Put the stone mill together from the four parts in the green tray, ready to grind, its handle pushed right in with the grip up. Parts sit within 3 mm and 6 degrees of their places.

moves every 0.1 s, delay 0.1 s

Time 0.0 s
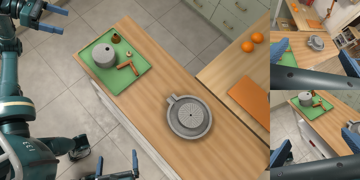C571 R485694256496555583596480518110e487718158 L439657365593535492507460408110e362708369

hold
B504501505
B516504517
B531508532
B544511545
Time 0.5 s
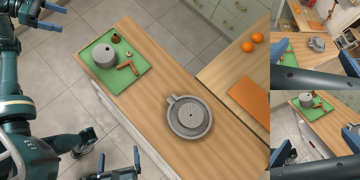C571 R489694264492555583595480522110e497717167 L437656371594535497512461409110e361708371

B551514553
B554515556
B551514553
B543511545
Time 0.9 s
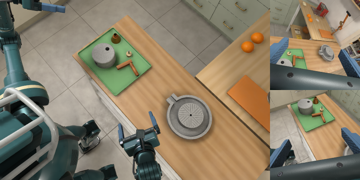C571 R503695295478555581590480538110e526718199 L435657392593535512527460412110e359708379

B531508534
B516505518
hold
hold
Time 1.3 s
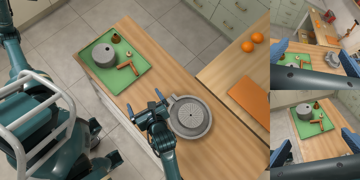C571 R507695308473555579588480544110e536718214 L432657400592535518532460414110e357708382

hold
hold
hold
hold
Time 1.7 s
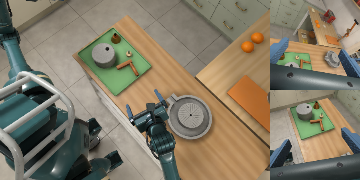C571 R507694307473555579588480544110e535718213 L432657399592535518532460414110e357708382

hold
R498506511499501501500 L503512500501505502500
R496513524498502501492 L505526499503510505500
R494518535498502501500 L507534500504512506500
R493521540498503502486 L507537499505514506500
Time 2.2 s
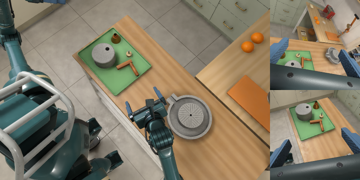C571 R505698315474556578589482542103e535719221 L433664399591539511526464410110e358713381

R492523542498503502500 L507538499505515506500
R492524543498503502490 L507539499505515506500
R492524543497503502500 L507539499506515506500
R493523542497503502492 L507538499506515506500
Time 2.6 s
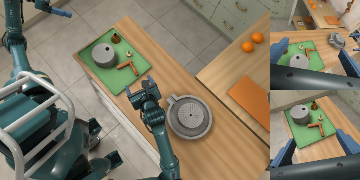C571 R502709333475559577591486540083e533722236 L437681398588547494507474404110e361722379

R493524543498504502500 L507538499506515506500
R493524543498504502491 L506537500506515505500
R493525543498504502500 L506537500506515505500
R493524542498503502491 L506537500506515504500
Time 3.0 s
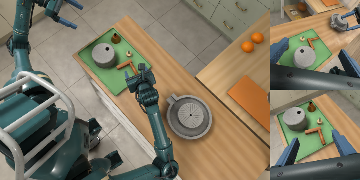C571 R499720352477561576593491535067e528724250 L440698398581555479486483403110e362727377

R493525542498503502500 L506537499506515504500
R493526542498504502490 L505536500507515504500
R493527541498504502500 L505536500507515504500
R493527541498503502495 L506537500507516503500e497496500
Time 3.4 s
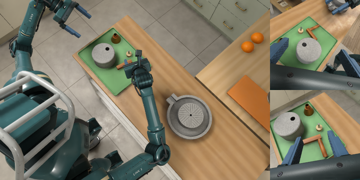C571 R496731371479563574595495531048e520725264 L442714398571562466464491407110e363729377

R494528541498503502500 L506536500507516503500
R494529538498504502500 L505535501506515503500
R495528529 L504531501506513502500
R497523520499502501500 L503525501505511501500
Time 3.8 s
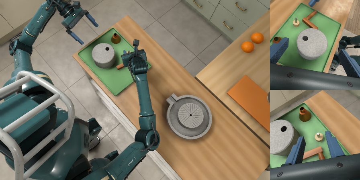C571 R492744388480566573596499527044e509725276 L445730398559568457443497418110e363728378

R500513510 L502514500503506501500
R501504503
R500501500
L500500500
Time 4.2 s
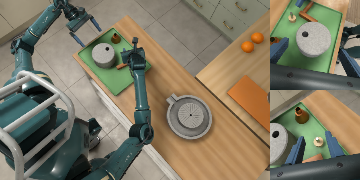C571 R492749392481566573597500526044e507725278 L445736398555571455437500422110e364728378

hold
hold
R499510505500500500490
R498521509500500500484
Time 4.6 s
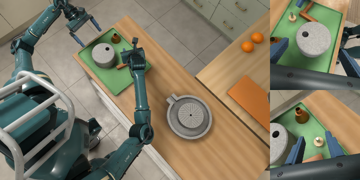C571 R492749392481566573597500526044e506725278 L445736398555571456437500422110e364728378

R498524510
R498522509
R498519506
R499516504
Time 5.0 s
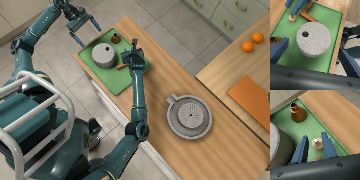C571 R491760396480566573597500526028e501726281 L445736398555571456437500422110e364728378

R500510502
hold
R500500500
hold
R500500500500500500472
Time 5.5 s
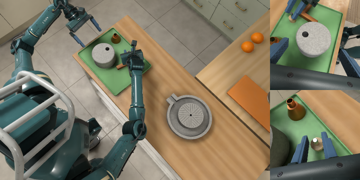C571 R491763397481566573597500526028e500727282 L445736398555571455437500422110e364728378

hold
hold
hold
hold
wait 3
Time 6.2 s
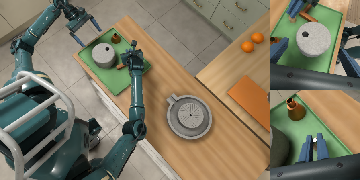C571 R491763397481566573597500526009e500727282 L445736398555571455437500422110e364728378

hold
hold
R500486500
R502472498500501500500
R508463491500503500500e516495492
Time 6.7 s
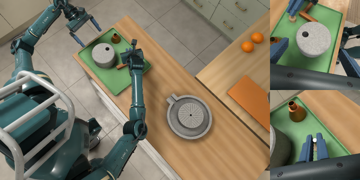C571 R491757396481566573597500525009e502725281 L445736398555571455437500422110e364728378

R516461482500506500500
R525467473500509500500
R530474466500511500500
R533482462500513501500
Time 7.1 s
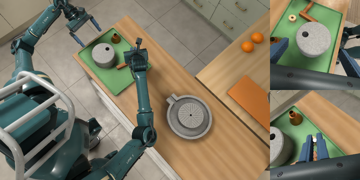C571 R501742385491566575599499513009e513725272 L445736398555571455437500422110e364728378

R535486461500514501500
R536490461500513500500
R536492460500513500500
R536494460500514500500e514508467
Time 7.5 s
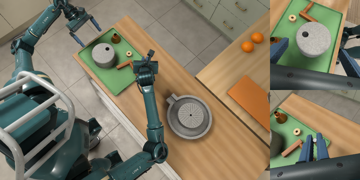C571 R516737368506565575600500492009e523727257 L445736398555571455437500422110e364728378

R536496459500514500500
R536497459499514500500
R536498460499514500500
R537500459500514500500
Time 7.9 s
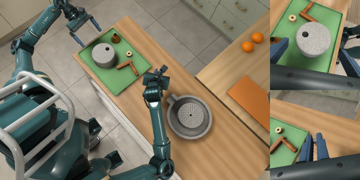C571 R532735349522566572596500471009e528730242 L445736398555571455437500422110e364728378

R537501458500514501500
R537501458500514501500
R536502459500513500500
R535503459500513500500
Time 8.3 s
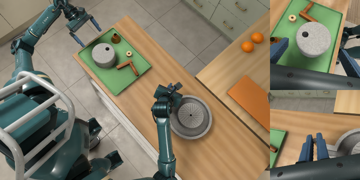C571 R548736330536566566588500452009e530730226 L445736398555571455437500422110e364728378

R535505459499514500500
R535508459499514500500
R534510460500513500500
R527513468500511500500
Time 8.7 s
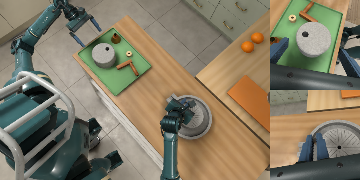C571 R563739312549566557576500435009e530730211 L445736398555571455437500422110e364728378

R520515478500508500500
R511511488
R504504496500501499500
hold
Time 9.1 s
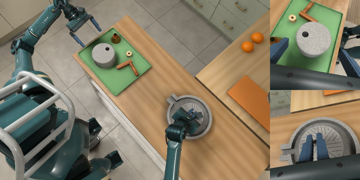C571 R569743306553566554571500430000e528731206 L445736398555571455437500422110e364728378

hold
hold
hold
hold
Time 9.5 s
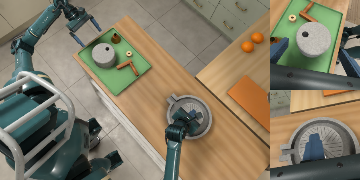C571 R569743306553566553571500430000e528731206 L445736398555571455437500422110e364728378

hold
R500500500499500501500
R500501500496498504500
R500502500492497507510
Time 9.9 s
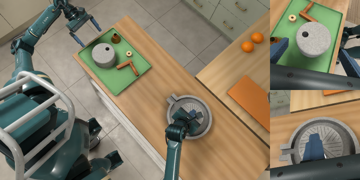C571 R569743306551568552572500430000e529730207 L445736398555571455437500422110e364728378

R500501501490496509508
R499501501488495511511
R499501500487494511500
R499501500487494511513
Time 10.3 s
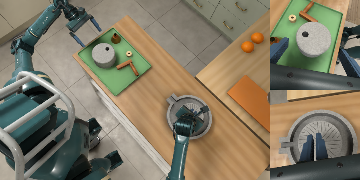C571 R569744306535583542577500436013e533725215 L445736398555571456437500422110e364728378

R499501500487495510500
R499501499486495510505
R499501499486495510500
R500500499486495509506
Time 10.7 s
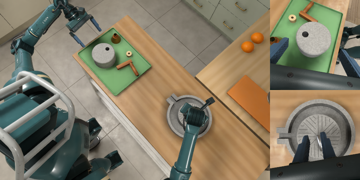C571 R568745306518595526582500443025e535719225 L445736398555571456437500422110e364728378

R500500499486494509500
R499500499486495509507
R499500499485495508500
R500499499485494508506e500476528
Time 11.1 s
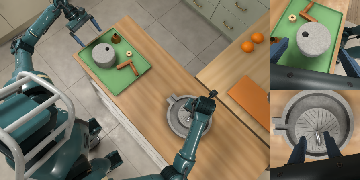C571 R568745305503600505587500450038e536712238 L445736398555571456437500422110e364728378

R500499499485495508500e498473526
R501499498486495507500
R501501498487495506500e493480528
R500501499489496505500
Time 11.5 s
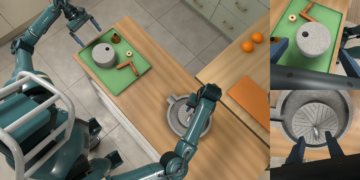C571 R568745305491598484590501457044e534702250 L445736398555571456437500422110e364728378

R501500499494498502500
hold
hold
hold
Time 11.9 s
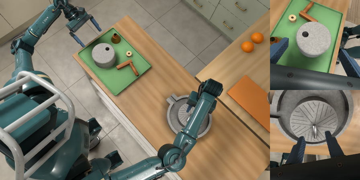C571 R568745304490597478591500459044e533700254 L445736398555571456437500422110e364728378

R499500499500496500500e503493497
R499499497499491500500e503491493
R499498495500488500500
R499499495500486500500e505492490
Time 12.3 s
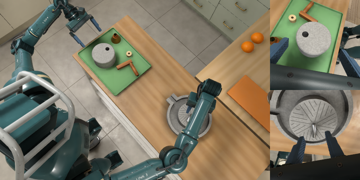C571 R568744303493597477595500470044e534698251 L445736398555571455437500422110e364728378

R499500495500486500500e505489490
R499499495500486500500e505491491
R499500496500488501500
R499501497500490500500
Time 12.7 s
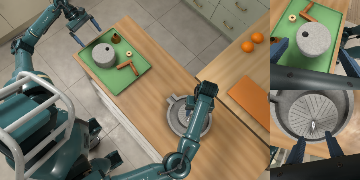C571 R567744301498597476600500490044e536694247 L445736398555571455437500422110e364728378

R500502498
R500501499
hold
hold
R500509499500500501486
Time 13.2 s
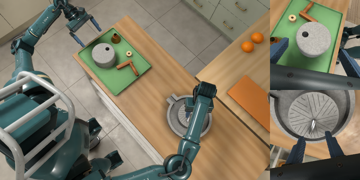C571 R567745301499597476600500495044e536694246 L445736398555571455437500422110e364728378

R500518498500500501482
R500520497
R499517498
R499515497
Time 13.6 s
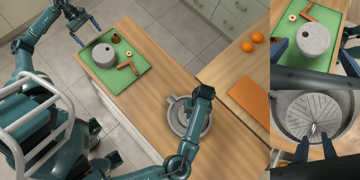C571 R567751300498597476600501495026e536698245 L446736398555571455437500422110e364728378

R500513497
R500508498
hold
hold
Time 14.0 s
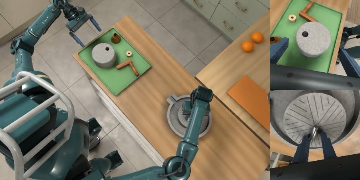C571 R566754300498597476600501495026e536699244 L445736398555571456437500422110e364728378

hold
R502496498
R502486498500500500507
R501481500
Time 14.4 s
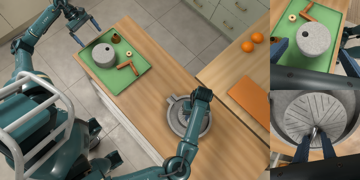C571 R567753299498597476600501495026e537698244 L446736398555571455437500422110e364728378

R500483501500500499518
R501488502
R502493502 L500500500
R501497501
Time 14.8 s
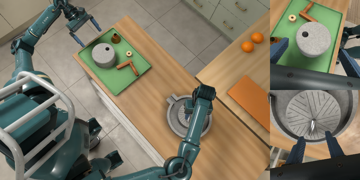C571 R567747300499597476600500495044e536695245 L445736398555571455437500422110e364728378

hold
hold
R499508501500500500486
R499516502500500500482
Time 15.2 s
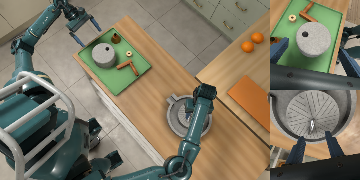C571 R567747300499597476600500495044e536696245 L445736398555571456437500422110e364728378

R499519500
R500517499
R500515497
R500513497
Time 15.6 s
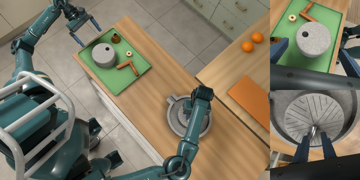C571 R567754300499597476600500495026e536699245 L445736398555571455437500422110e364728378

R500510497
R501510496499500500500
R502506498
hold
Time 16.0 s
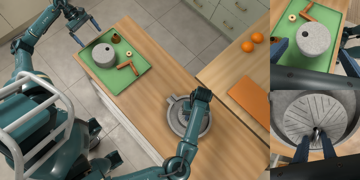C571 R566756300499597476600500495026e536700244 L445736398555571455437500422110e364728378

hold
R502494498
R502483498500501500503
R502479501501506500500
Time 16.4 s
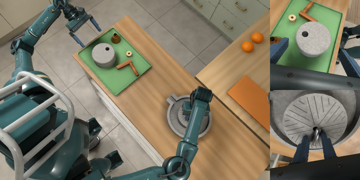C571 R567754299498597476600501495026e537698244 L446736398555571455437500422110e364728378

R502485503500512500508
R502490504499515500500
R503493504500516499506
R503495504500516499500
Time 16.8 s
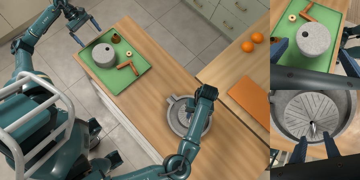C571 R568748300494597477597501477040e536696247 L445736398555571455437500422110e364728378

R503496504500516500500
R502498504500514500500
R502500503500511500500
R501501502
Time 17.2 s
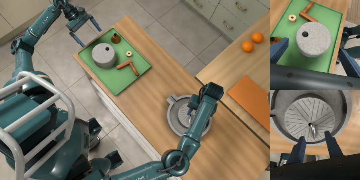C571 R569746302489597479589500455042e534695251 L445736398555571456437500422110e364728378

R500501501500501500503
hold
hold
hold
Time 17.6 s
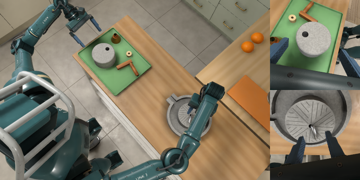C571 R569746302488597479588500453045e534695251 L445736398555571455437500422110e364728378

hold
R499507502500500500486
R497514503500500500481
R496516502
R497515500
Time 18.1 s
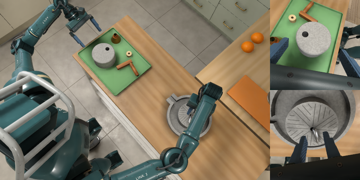C571 R568751303488597479588500453026e534698252 L445736398555571455437500422110e364728378

R498514499
R498513498
R499507498
hold
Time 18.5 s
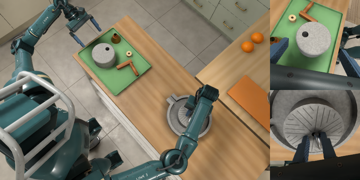C571 R567756303489597479588500453026e534700250 L445736398555571455437500422110e364728378

hold
R502501498499500500496
R504500497499499500474
hold
hold
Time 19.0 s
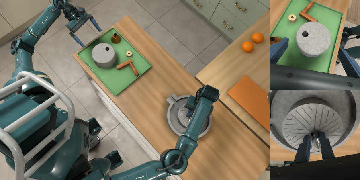C571 R568756302488597478588500453013e534700251 L445736398555571455437500422110e364728378

hold
hold
hold
R500492500504500498500
